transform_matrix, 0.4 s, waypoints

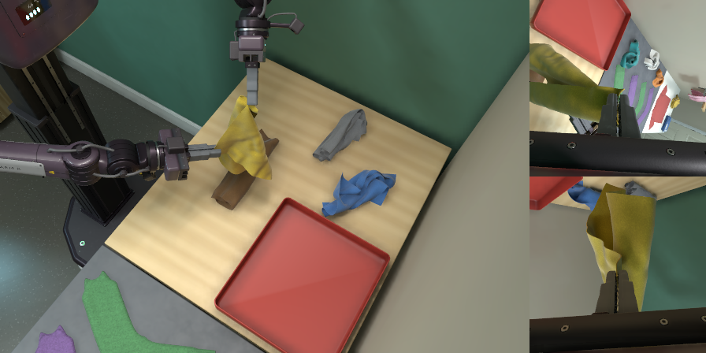R 433 54 1037, 65 71 -25, -74 67 -1, 2. L 492 123 1195, 40 -63 -67, 30 -60 74, 2. Base. Camera 817 -381 1957, -24 42 -88, 85 53 2
right matrix: -0.162 -0.741 0.651 0.433 -0.197 0.671 0.715 0.054 -0.967 -0.013 -0.255 1.037; gripper: 0.002
left matrix: 0.867 0.303 0.395 0.492 0.496 -0.598 -0.629 0.123 0.046 0.742 -0.669 1.195; gripper: 0.002
base: 0.000 0.000 0.000

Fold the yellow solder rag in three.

right matrix: -0.139 -0.756 0.639 0.441 -0.345 0.642 0.685 0.020 -0.928 -0.126 -0.351 1.046
left matrix: 0.801 0.387 0.456 0.493 0.597 -0.561 -0.573 0.108 0.034 0.732 -0.681 1.194; gripper: 0.000
